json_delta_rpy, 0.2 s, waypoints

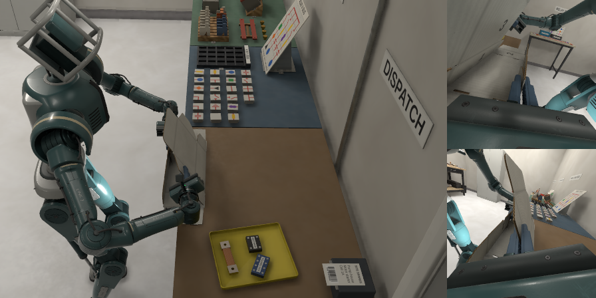R 422 -174 1033, -4 100 -7, 86 7 50, 2. L 375 57 950, -5 -98 -17, -100 5 1, 6. Base. Camera 387 -1314 2125, 11 75 -66, 99 -12 3

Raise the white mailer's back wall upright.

{"right": {"position": {"x": 30.1, "y": -0.9, "z": 10.3}, "rotation": {"roll": 1.0, "pitch": 15.7, "yaw": 1.4}, "grip": 0.00}, "left": {"position": {"x": 0.5, "y": -1.7, "z": -1.3}, "rotation": {"roll": 0.0, "pitch": -0.2, "yaw": 0.0}, "grip": 0.00}, "base": {"forward": 0.0, "left": -0.2, "turn_left": 0.0}}
